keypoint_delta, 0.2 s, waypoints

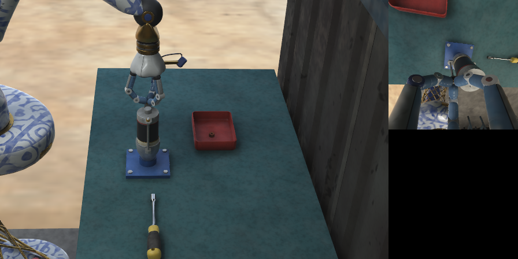R -82 933 1466, 1 99 -10, -33 -9 -94, 4, tips 0 -10 132, 9 5 133, -9 5 132. Base. Camera 1113, 3 57 82, 100 -4 0

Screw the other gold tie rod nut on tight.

R500501501507500489494501508t500506496i490496493m510494492 B500500500
